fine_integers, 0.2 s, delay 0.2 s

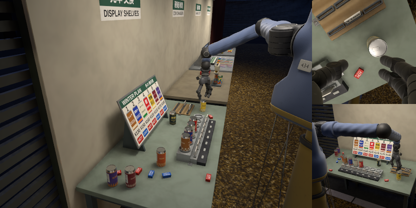R 30 -941 157, 0 2 -100, -96 -28 -1, 64, tips 0 -44 176, 15 42 178, -15 42 178. Base. Camera 997 533 797, -32 -87 -38, -94 35 -1
3020,-94095,15690,-25016,18762,130,6374,0,-4411,17636,1517,4191,17807,-1517,4235,17814,0,0,0

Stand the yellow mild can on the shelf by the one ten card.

338,-97226,13736,-25234,18674,-30,6436,0,-4442,17641,1517,4226,17812,-1517,4271,17819,3,-2,3
